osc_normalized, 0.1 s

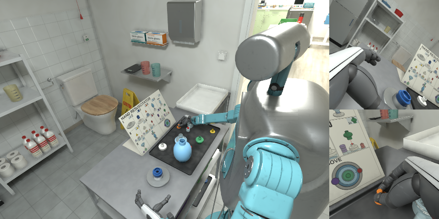R 498 -470 29, 68 30 -67, 41 -91 0, 0, tips 15 36 125, 16 59 125, 6 44 69. L 421 152 122, 19 -97 -17, -98 -19 0, 96, tips 15 25 115, 21 -119 116, 4 -120 117. Base. Camera 147 556 936, 34 -75 -57, -93 -37 -7

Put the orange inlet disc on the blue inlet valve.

[0.003, 0.047, 0.071, 0.000, -0.001, 0.028, 1.00, 0.000, 0.000, 0.000, 0.000, 0.000, 0.000, 0.000, 0.000, 0.000, 0.000, 0.000, 0.000, 0.000, 0.000, 0.000, -1.00, 0.000, 0.000, 0.000, 0.000, 0.000, 0.000, 0.000, 0.000, 0.000, 0.000, 0.000, 0.000]
